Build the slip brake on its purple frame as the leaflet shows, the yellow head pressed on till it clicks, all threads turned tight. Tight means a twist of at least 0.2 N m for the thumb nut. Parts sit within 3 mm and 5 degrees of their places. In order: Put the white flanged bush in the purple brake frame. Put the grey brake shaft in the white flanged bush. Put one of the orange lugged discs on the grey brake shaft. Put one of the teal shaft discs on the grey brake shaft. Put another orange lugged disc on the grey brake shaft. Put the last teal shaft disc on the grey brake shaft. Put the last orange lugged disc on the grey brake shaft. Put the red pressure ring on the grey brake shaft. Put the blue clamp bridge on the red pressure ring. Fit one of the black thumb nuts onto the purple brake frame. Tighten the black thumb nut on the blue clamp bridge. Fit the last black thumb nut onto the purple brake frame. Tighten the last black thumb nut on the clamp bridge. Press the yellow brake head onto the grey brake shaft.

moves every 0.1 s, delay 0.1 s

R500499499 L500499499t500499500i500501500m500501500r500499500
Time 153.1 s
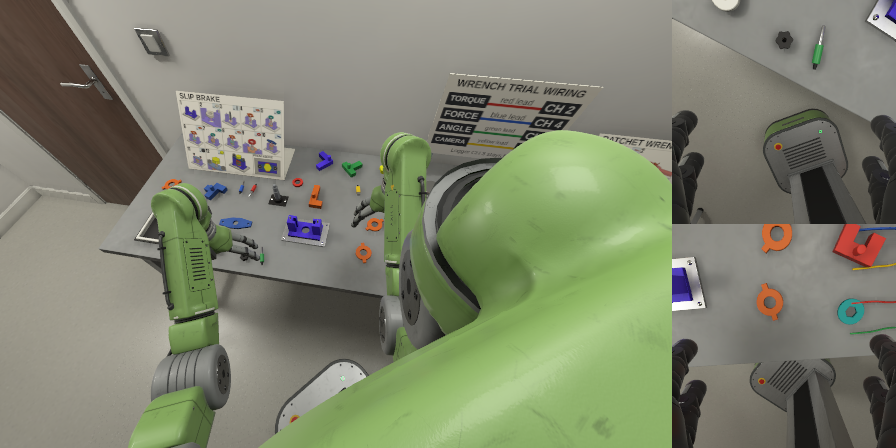C557 R530656352497600504597503477126t518426647i518574647m482574647r482426647e530623278 L426670333503600505596496528126t518574647i518426647m482426647r482574647e441630258 E462557

R507499503501504497500t500506500i500494500m500494500r500506500 L491500497500495502500t500494500i500506500m500506500r500494500
R517498509503510493500t500512500i500489500m500489500r500511500e500499506 L478502493500488506500t500488500i500512500m500512500r500488500
R524497514505514490500t500511500i500489500m500489500r500511500e500496506 L469504491501484508500t500489500i500511500m500511500r500489500
R529496516506517488500t500509499i500490499m500490499r500510499e500495507 L466505490501482509500t500491500i500511500m500511500r500489500
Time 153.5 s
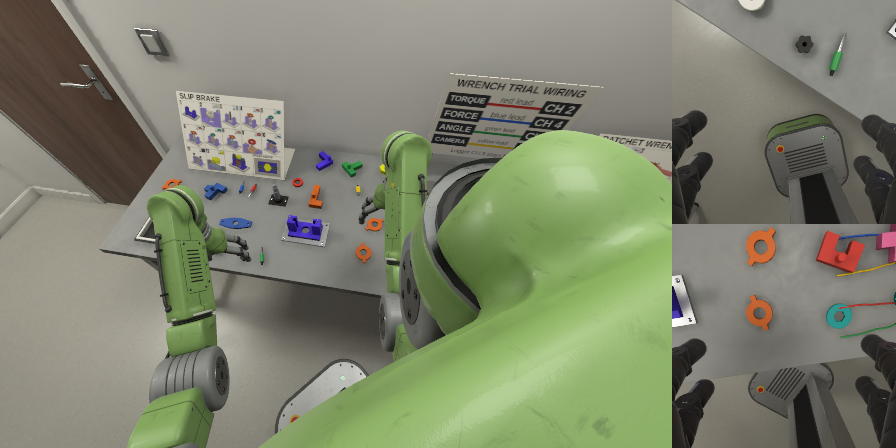C557 R535656355505600506595498468114t518435647i518565647m482565647r482435647e530623279 L420671332497600505592501539113t518564647i518436647m482436647r482564647e440630257 E462557

R537494515508521485500t500506500i500489500m500489500r500511500 L460505487501479511500t500494500i500511500m500511500r500489500
R545492514511525483500t500505500i500489500m500489500r500511500 L451503484502474515500t500495500i500511500m500511500r500489500
R551489512513527481500t500505500i500488500m500488500r500512500 L445502480504471517500t500495500i500511500m500511500r500489500
R554486510515528481500t500507500i500489500m500489500r500511500 L444500477505470518500t500493500i500511500m500511500r500489500
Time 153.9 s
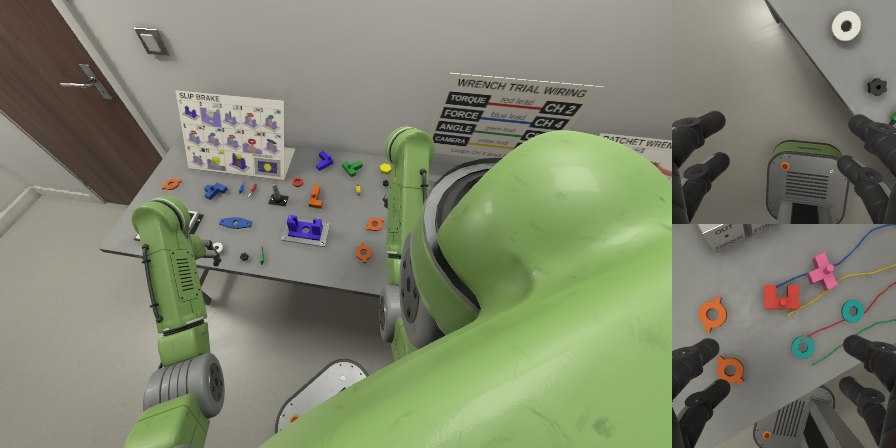C557 R553653362529595513577485438092t518444647i518551647m482551647r482448647e531623283 L400673326477597503572515568091t518556647i518449647m482449647r482551647e438632254 E462557

R555483507517527481500t500508500i500489500m500489500r500511500 L444497475506470518500t500492500i500511500m500511500r500489500
R556480503519526480500t500508500i500490500m500490500r500510500 L445494474508471519500t500491500i500510500m500510500r500490500
R555476500521524480500t500509500i500495500m500495500r500505500 L446491472509473520500t500491500i500505500m500505500r500495500
R555472497522522479500t500509500i500496500m500496500r500504500 L447489470510474521500t500491500i500504500m500504500r500496500
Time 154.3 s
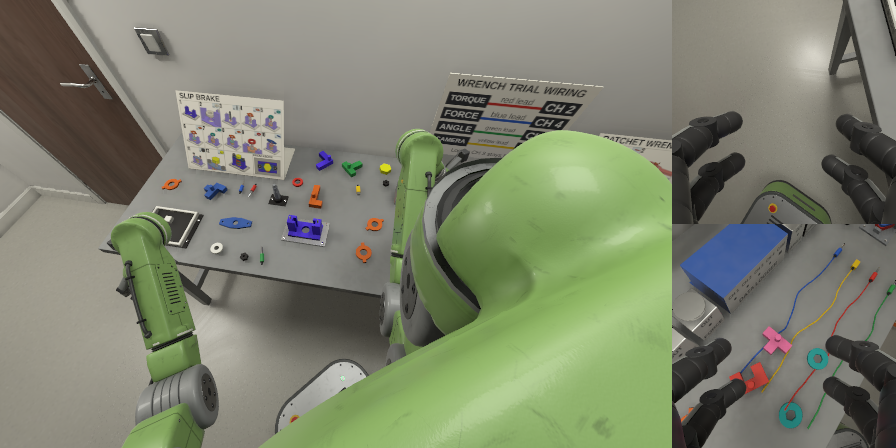C557 R578646365560578517542488410069t518454647i518539647m482539647r482461647e532628285 L375671316453588497531520593068t518546647i518461647m482461647r482539647e436635250 E462557

R554469493523520479500t500509500 L448486470511476522500t500492500
R552466491523517478500t500503500i500491499m500491499r500509499 L450482470513477522500t500497500i500509499m500509499r500491499
R549462489523514478500t500512498i500478495m500478495r500522495 L452479470514479523500t500488497i500521495m500521495r500479495
R546458488523510477500t500504499i500496499m500496499r500504499 L453476470515482525500t500499500i500499500m500499500r500501500
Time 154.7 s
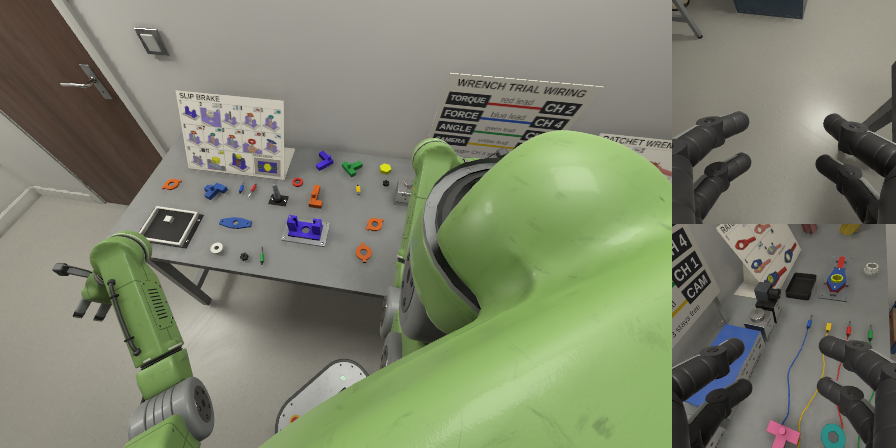C557 R602631363584551518515511402053t518463647i518532646m482532646r482468646e533633285 L352664303430571490492505600053t518537647i518468646m482468646r482532646e434637245 E462557

R541453488522505474500t500499500i500508501m500508501r500492501 L454472471516485527500i500492501m500492501r500508501
R534449489519500472500 L456468473517489528500
R522447495514493471500 L459463480517495529500
R508446504508486470500 L462458488516501530500
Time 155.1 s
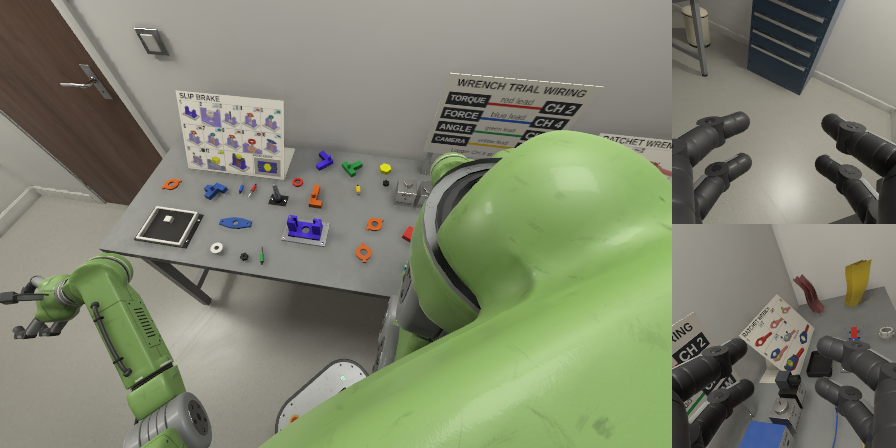C557 R618610360597511524519534408054t518465646i518534646m482534646r482466646e533637281 L332651292410542488476475594055t518536647i518465646m482465646r482535646e433640239 E462557

R491450514501482470500 L470456502512510528500
R477456522494481470500 L480457518506518525500
R468460526492482469500 L493461532499523522500
R462461527492483468500 L505466542493525521500
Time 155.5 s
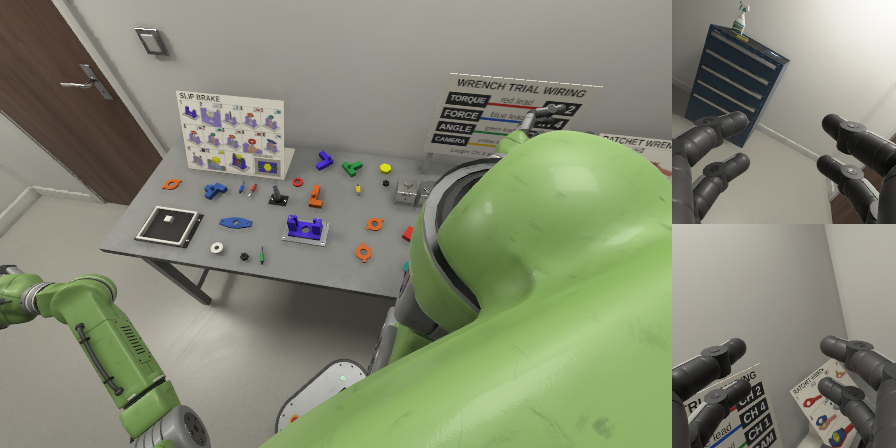C557 R613589368584472548553517417056t518464646i518535646m482535646r482465646e531639276 L320631297401507509505457590056t518536647i518464646m482464646r482536646e433641235 E462557

R458465527492484469500 L515469546489525521500
R454471525492485469500 L522470547487525521500
R449477522492485469500 L528473545487524521500
R445483520492484468500 L533476543487524522500
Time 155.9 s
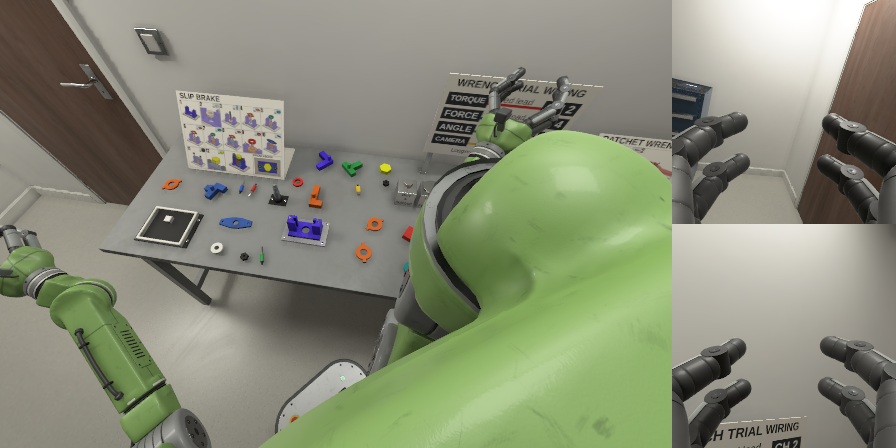C557 R593574380552448568569480431056t518464646i518535646m482535646r482465646e531640275 L327618317412483544546479586056t518536647i518464646m482464646r482536646e433642233 E462557

R442489517492484468500 L538482542487524522500
R441496515492484469500 L543486540486524522500
R441503512493484469500 L547491536486524521500
R441510507493485468500 L550496532487524521500
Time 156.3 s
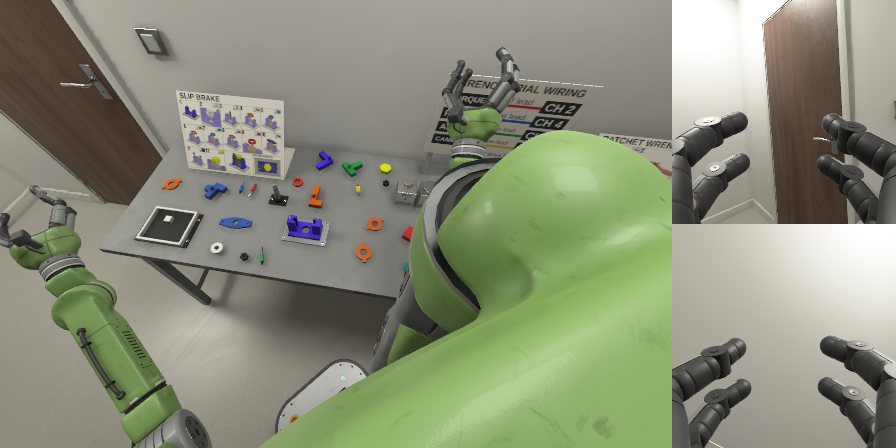C557 R567571388511443581564442451056t518464646i518535646m482535646r482465646e532645276 L344611336439471574574514566056t518536647i518464646m482464646r482536646e433642233 E462557

R442518503492484469500 L553501527487524522500
R445525500491483471500 L554506522487524522500
R452535497488482475500 L552513516487523519500
R461545494483481482500 L548518511487522517500
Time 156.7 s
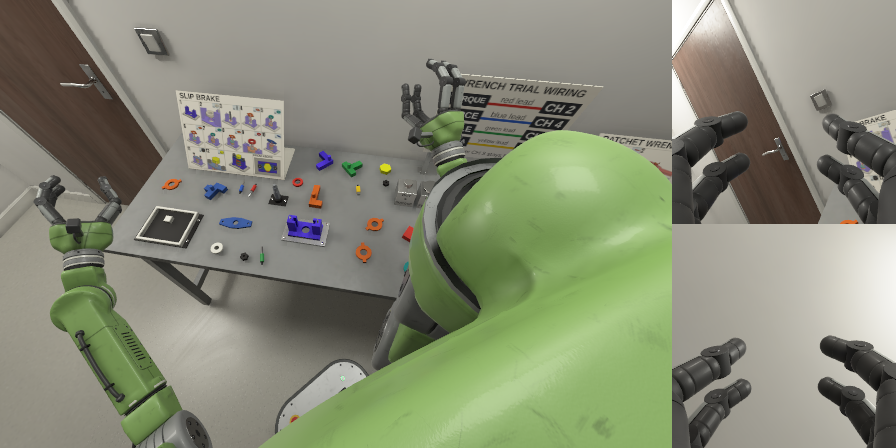C557 R542581390470458585542414472056t518464646i518535646m482535646r482465646e532646277 L368613348476474594581548534056t518536647i518464646m482464646r482536646e434643233 E462557

R473552490476482490500 L539528504485520510500
R484556487471485497500 L528540496482517502500
R494557485467489502500 L516550487479513494500
R501555483465493506500 L506554481476508488500
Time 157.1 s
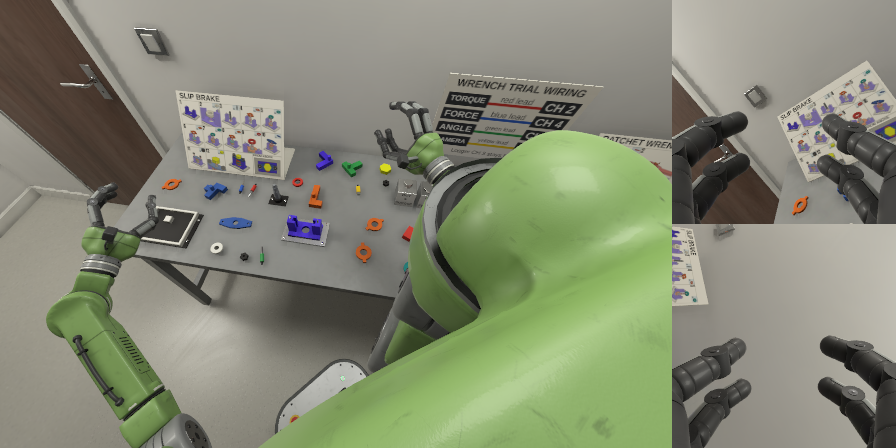C557 R531605386446493584535407514056t518464646i518535646m482535646r482464646e531645274 L383628349503496600581559500056t518536647i518464646m482464646r482536646e434643231 E462557

R506553481465498509500 L498553476475502484500
R510550480465502511500 L493553472474497482500
R513547479465505512500 L491550469475493482500
R515543478466508512500 L490546466476491482500
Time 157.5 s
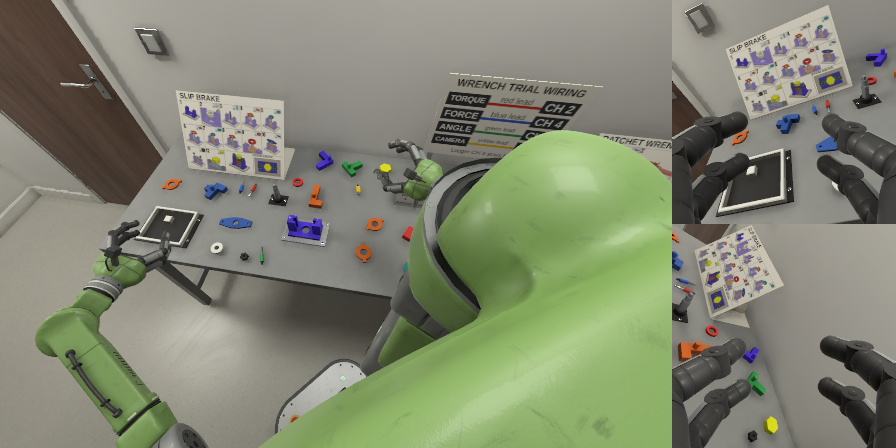C557 R534629379444527578547433557056t518464646i518535646m482535646r482464646e530645272 L382652338508531595592534482056t518536647i518464646m482464646r482536646e434643228 E462557

R517540476467511511500 L490541466478489483500
R518538474468513511500 L491534469481489486500
R516532476472513509500 L493525474485490489500
R514527479477512507500 L494518479488492492500
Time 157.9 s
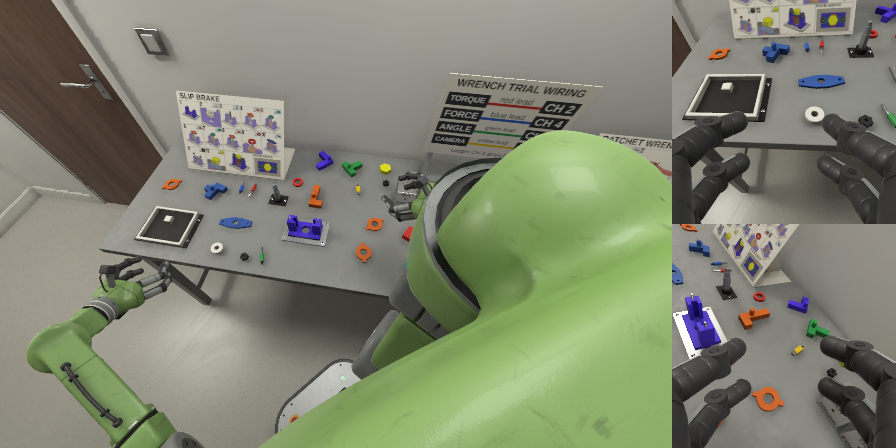C557 R541647368449553568567474570056t518464646i518535646m482535646r482464646e528643271 L377670324504556583599507491056t518536647i518464646m482464646r482536646e435644225 E462557

R511521482481511506500 L496511486492495495500
R510517484484509505500 L499504494
R507510489489506503500
R503504495 L501499500
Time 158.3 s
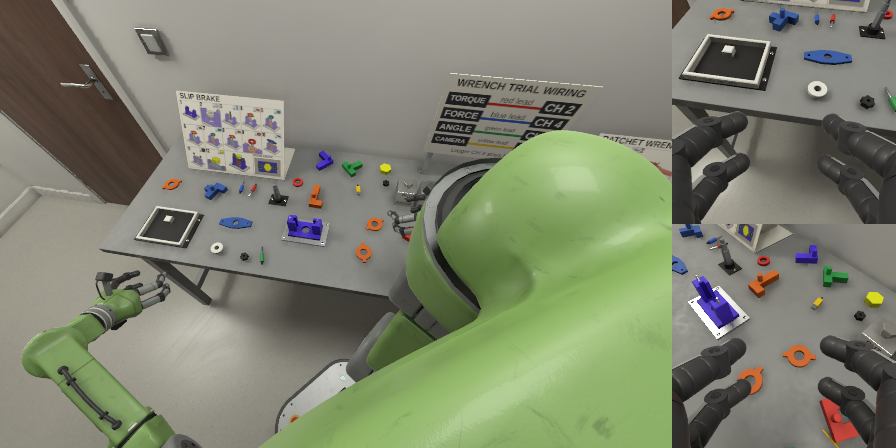C557 R546656361453565560578498563056t518464646i518535646m482535646r482464646e527642270 L376674319503564577600500497056t518536647i518464646m482464646r482536646e435644225 E462557

R501501498499501500500
hold
hold
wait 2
R500498499 L501499499
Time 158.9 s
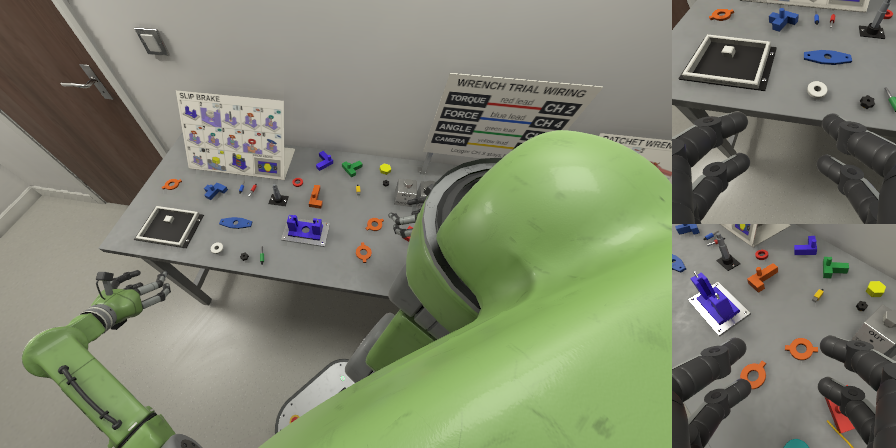C557 R546657360454567559579500562056t518464646i518535646m482535646r482464646e527642270 L376674319503564577600500496056t518536647i518464646m482464646r482536646e435644225 E462557

hold
hold
L500499497
R501500499 L502502491
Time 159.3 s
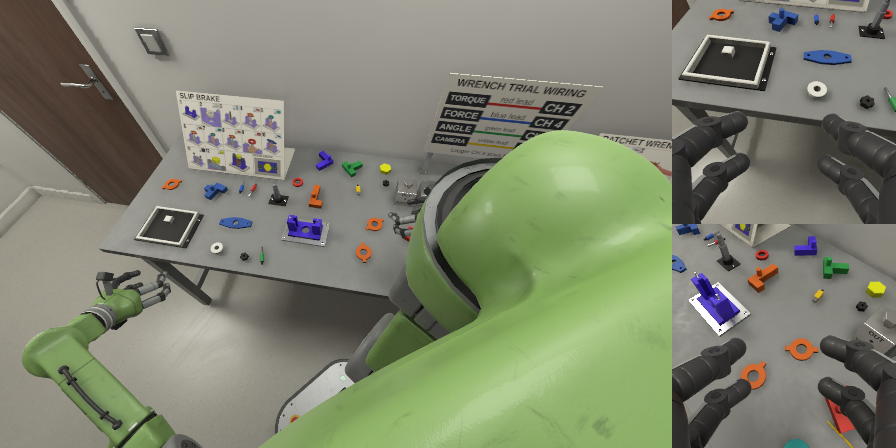C557 R546656360454567559579500562056t518464646i518535646m482535646r482464646e527642270 L376674319503564577600500496056t518536647i518464646m482464646r482536646e435644225 E462557

L504505483500501500500
L506510471499502500500
L508514461499503500500
L509517453499504500500
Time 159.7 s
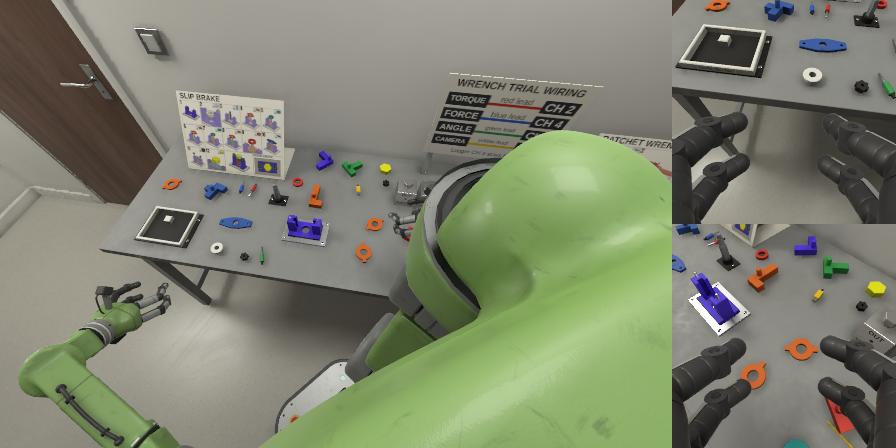C557 R546656360454567559579500562056t518464646i518535646m482535646r482464646e527642270 L378677310504564577600500494056t518536647i518464646m482464646r482536646e439645221 E462557

L510519448499505500500
L511520445498505500500
L512520446498505500500
L512521446498505500500
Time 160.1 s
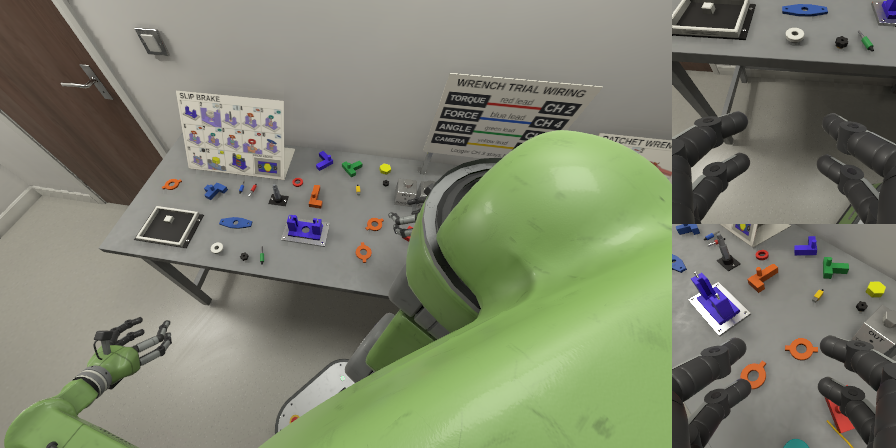C557 R546656360454567559579500562056t518464646i518535646m482535646r482464646e527642270 L382685288509565575599500488056t518536647i518464646m482464646r482536646e448647214 E462557

L511520447498504500500
L510518452498504500500
L509516459498504500500
L506512469
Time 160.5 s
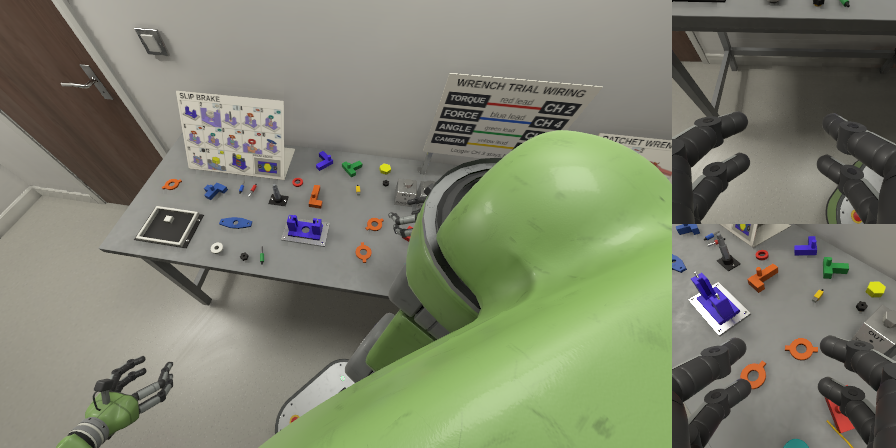C557 R546656360454567559579500562056t518464646i518535646m482535646r482464646e527642270 L387693266513567573598501482056t518536647i518464646m482464646r482536646e455647212 E462557

L504509479499502499500
L502504490
L501501496
L500500499499500500500
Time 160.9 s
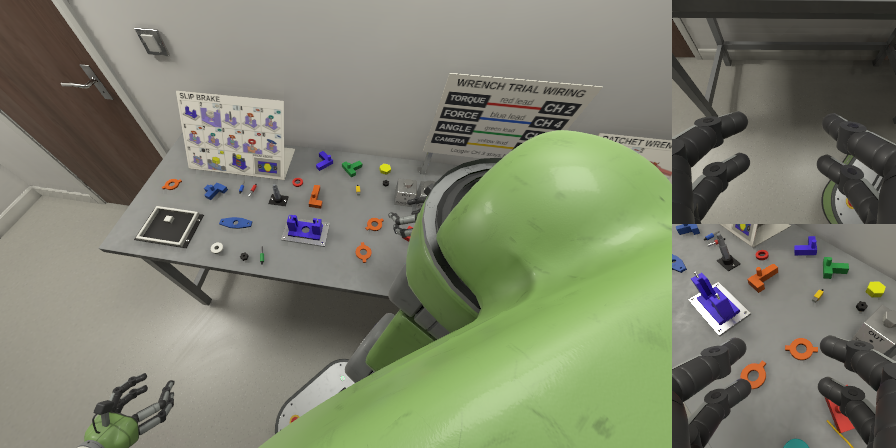C557 R546656360454567559579500562056t518464646i518535646m482535646r482464646e527642270 L388696259515567573598500480056t518536647i518464646m482464646r482536646e456647212 E462557

hold
hold
hold
B502502494
B506506485
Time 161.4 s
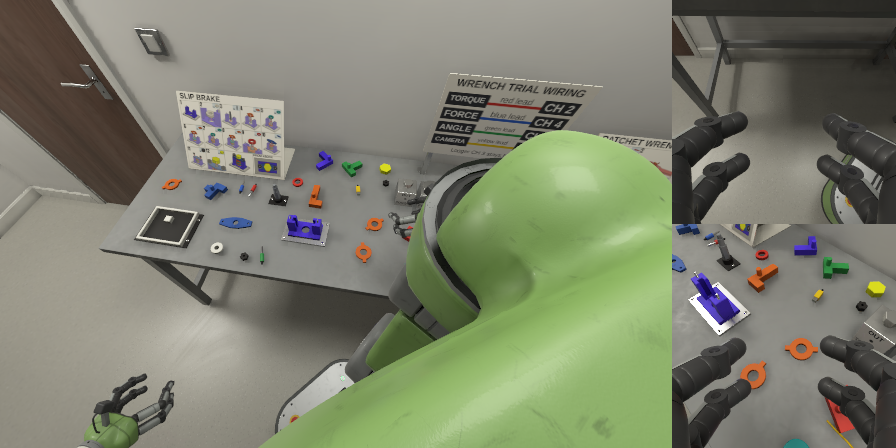C557 R546656360454567559579500562056t518464646i518535646m482535646r482464646e527642270 L388697259515568572598500480056t518536647i518464646m482464646r482536646e455647212 E462557

B510510474
B515513463
B519516454
B522520445
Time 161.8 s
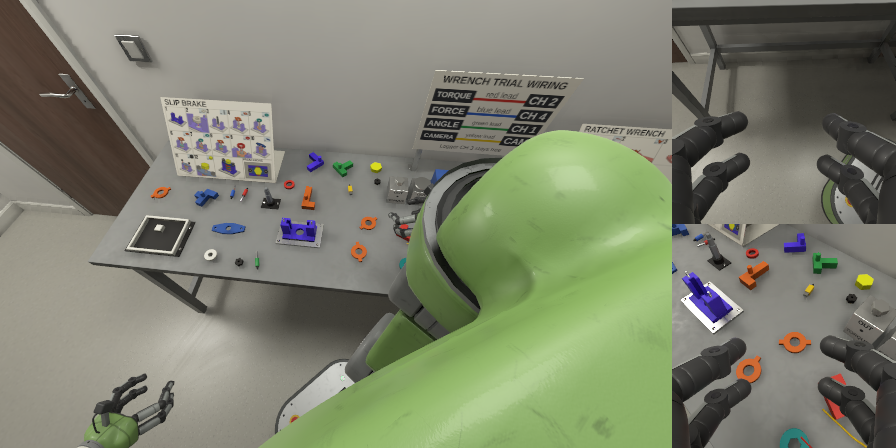C557 R546656360454566559579500562056t518464646i518535646m482535646r482464646e526642270 L388696259515568572598500480056t518536647i518464646m482464646r482536646e454647213 E462557

B525522437
B528524431
B530525426
B531527423
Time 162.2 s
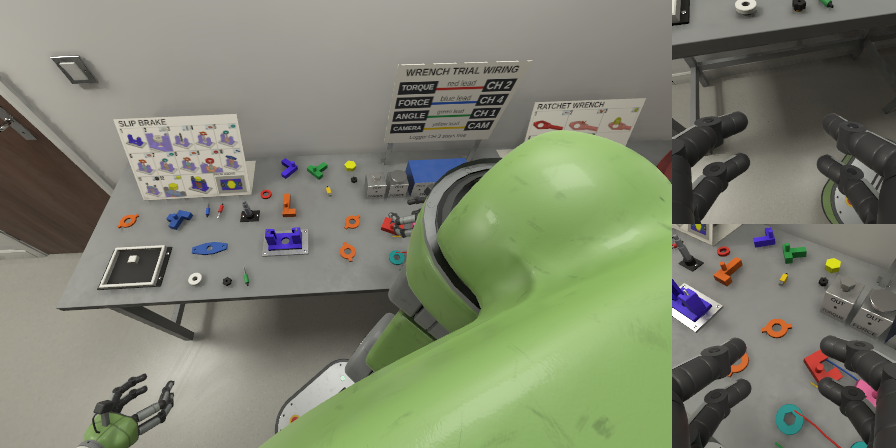C557 R546656360454567559579500562056t518464646i518535646m482535646r482464646e527642270 L388697259515568572598500480056t518536647i518464646m482464646r482536646e455647213 E462557

B532527421
B533527421
B532527422
B530526424
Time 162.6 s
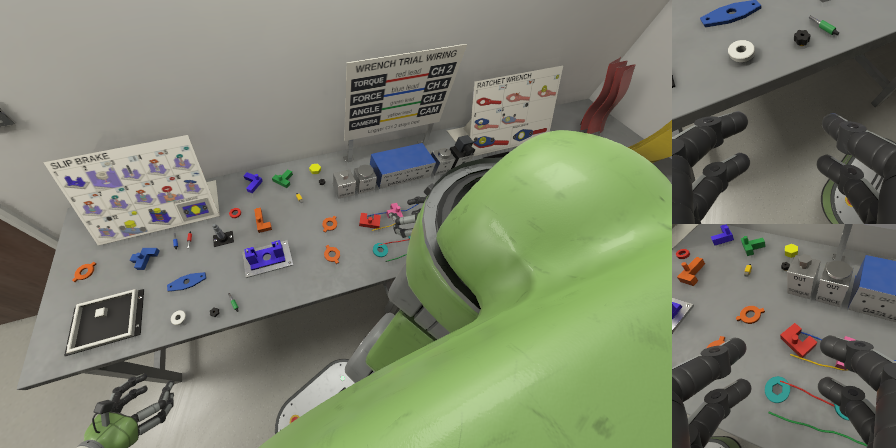C557 R546656360454567559579500562056t518464646i518535646m482535646r482464646e527642271 L388697259515568572598500480056t518536647i518464646m482464646r482536646e456647213 E462557

B529525428
L502499500 B527523435
B523520442
B520517450
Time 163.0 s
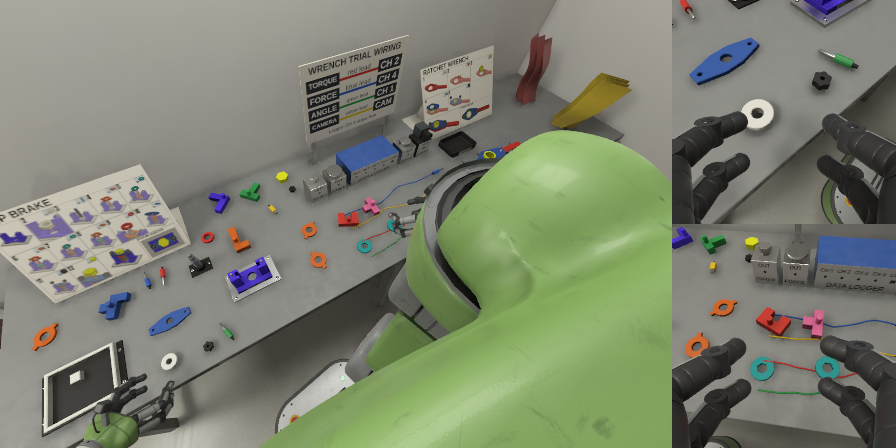C557 R546656360454567559579500562056t518464646i518535646m482535646r482464646e527642270 L389697259515568572598500480056t518536647i518464646m482464646r482536646e456647212 E462557

B516515459
B512511469
B508507480
B504503490
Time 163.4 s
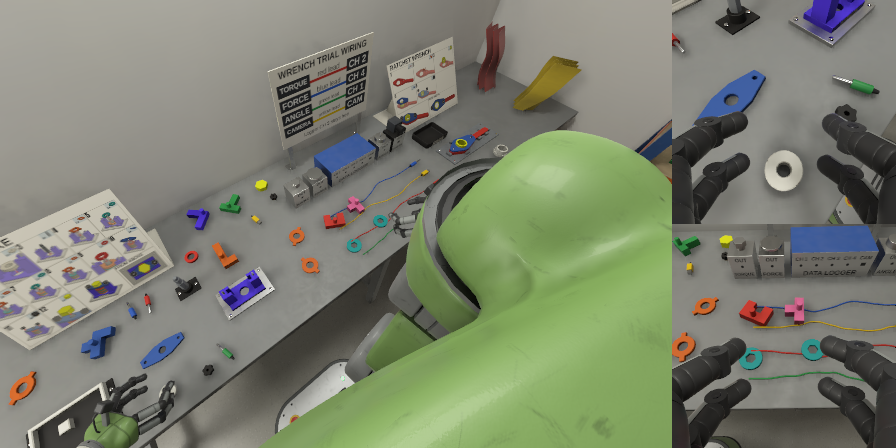C557 R547656360454567559579500562056t518464646i518535646m482535646r482464646e528642270 L389697259515568572598499480056t518536647i518464646m482464646r482536646e456647212 E462557

hold
hold
hold
hold
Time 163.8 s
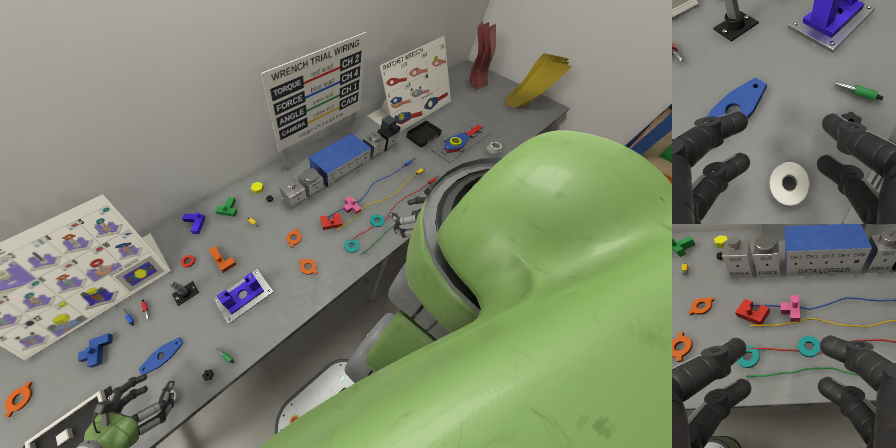C557 R546656360454567559579500562056t518464646i518535646m482535646r482464646e527642270 L389697259515568572598500480056t518536647i518464646m482464646r482536646e456647212 E462557

hold
E501500
E514500
E541500
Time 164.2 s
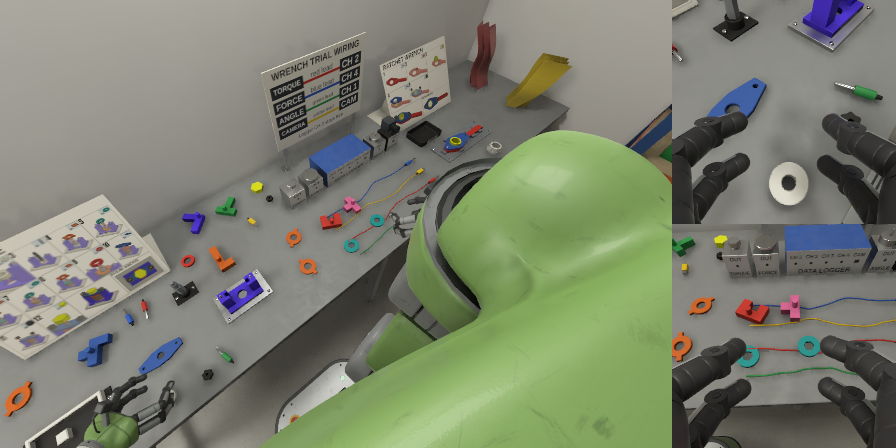C557 R546656360454567559579500562056t518464646i518535646m482535646r482464646e527642270 L389697259515568572598500480056t518536647i518464646m482464646r482536646e456647212 E462557

E575500
E603500
E616500
E611500
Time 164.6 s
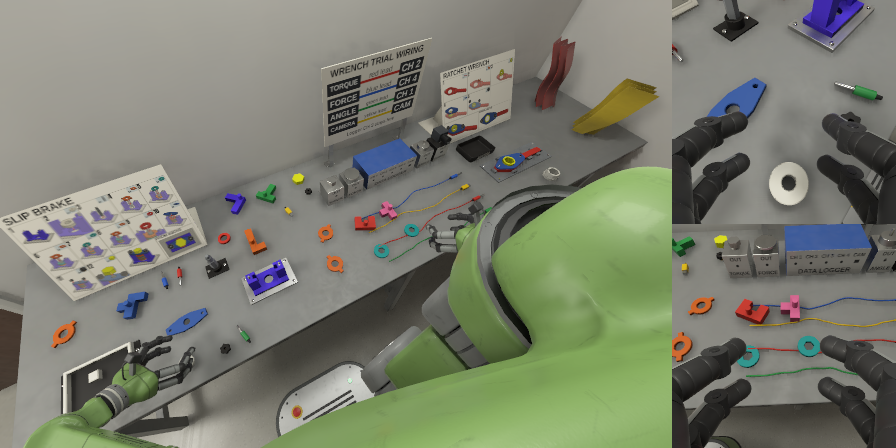C557 R577656344471567569592500539056t518464646i518535646m482535646r482464646e535642262 L399697286533568566590500455056t518536647i518464646m482464646r482536646e451647224 E477557

E588500
E554500
hold
hold
